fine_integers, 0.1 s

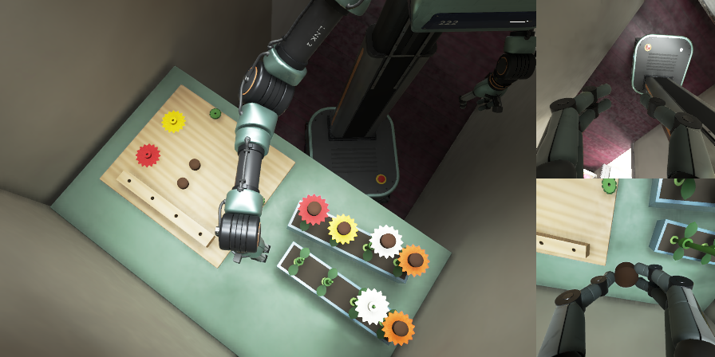R 515 -477 212, 4 0 -100, 36 93 2, 25, tips 0 -22 145, 12 19 147, -12 21 147. L 55 254 12, 0 3 -100, 1 -100 -3, 39, tips 0 29 145, 12 -28 147, -12 -28 147. Base. Camera 592 -433 1168, -25 1 -97, 3 100 1
51507,-47733,21225,5630,30467,191,2513,0,-2214,14535,1152,1948,14670,-1151,2070,14667,5466,25354,1188,-31129,-175,-54,3947,0,2878,14545,1152,-2779,14673,-1151,-2779,14673,0,0,0

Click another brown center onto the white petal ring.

54452,-43743,23888,5231,30544,204,1057,0,-1448,14322,1152,1352,14516,-1151,1367,14463,5460,25365,1183,-31135,-175,-40,3966,0,2942,14614,1152,-2798,14701,-1152,-2798,14701,6,-9,1
